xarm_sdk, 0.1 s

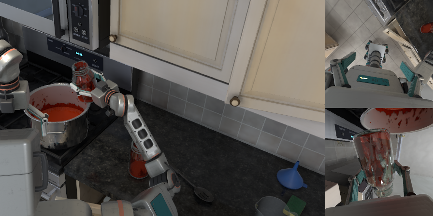R 773 -185 1283, 82 57 -8, -57 78 -25, 95. L 343 10 1368, 0 0 -100, 0 -100 0, 144. Camera -500 -203 2115, 77 -21 -60, -18 -98 10
right.set_servo_cartesian([772.6, -184.7, 1282.7, -107.5, 74.9, -72.1])
right.set_gripper_position(562)
left.set_servo_cartesian([343.3, 10.3, 1367.8, 180.0, 0.0, 0.0])
left.set_gripper_position(850)

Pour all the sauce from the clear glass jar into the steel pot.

right.set_servo_cartesian([775.8, -188.3, 1278.7, -107.7, 74.8, -72.8])
right.set_gripper_position(443)
left.set_servo_cartesian([342.5, 10.6, 1368.0, 180.0, 0.0, 0.0])
